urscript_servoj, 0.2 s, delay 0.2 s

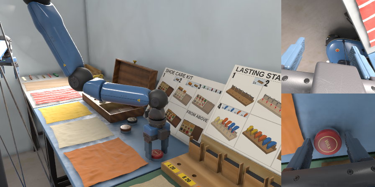R joints 96 21 67 0 -88 39, 28 -690 26, 0 0 -100, 71 -71 0, 67. L joints 16 19 96 0 -114 -16, 519 339 167, 0 0 -100, 0 -100 0, 94. Torso joints 722. Base. Camera -808 -805 548, 93 20 -31, 21 -98 0
servoj([1.6804, 0.3600, 1.1678, 0.0009, -1.5297, 0.6768]) # right
rq_move(74) # right
servoj([0.2746, 0.3243, 1.6668, 0.0001, -1.9914, -0.2744]) # left
rq_move(0) # left
set_torso([0.722])
set_base([0.000, 0.000, 0.0000])

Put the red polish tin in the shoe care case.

servoj([1.6797, 0.3581, 1.1712, 0.0003, -1.5294, 0.6777]) # right
rq_move(183) # right
set_base([0.000, 0.000, -0.0001])
